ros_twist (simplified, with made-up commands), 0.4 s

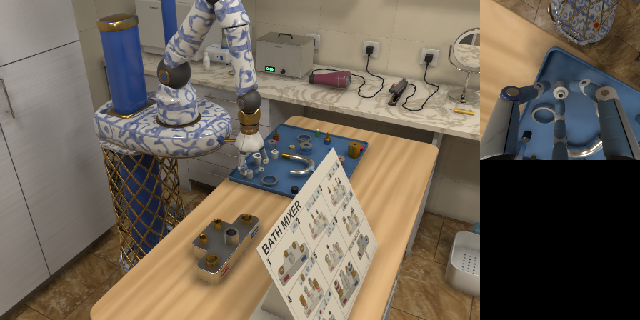R 361 -29 31, -1 1 -100, 2 100 1, 35, tips 0 -26 147, 22 13 147, -22 12 146. Base. Camera 959 -1096 810, -44 74 -52, 86 50 -2

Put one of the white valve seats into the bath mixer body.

twist: {linear: {x: 0.000, y: 0.000, z: -0.001}, angular: {x: 0.00, y: 0.00, z: 0.00}}
gripper: {position: 0.027}
thumb: {thumb_x: 0.000, thumb_y: 0.013, thumb_z: 0.000}
index: {index_x: -0.011, index_y: -0.008, index_z: 0.000}
middle: {middle_x: 0.011, middle_y: -0.005, middle_z: 0.000}
cmd_vel: {linear: {x: 0.000, y: 0.000}, angular: {z: 0.000}}
